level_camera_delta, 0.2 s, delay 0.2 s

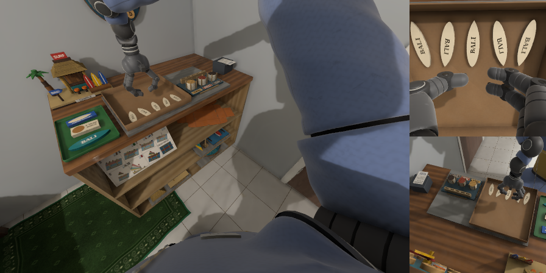R -298 365 628, -1 100 1, -80 0 -60, 31, tips 0 -28 159, 15 25 160, -15 26 160. Base. Camera 456, 0 74 67, 100 0 0

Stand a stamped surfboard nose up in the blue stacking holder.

R500500500500500500499t500500500i500500500m500500500 B433468501
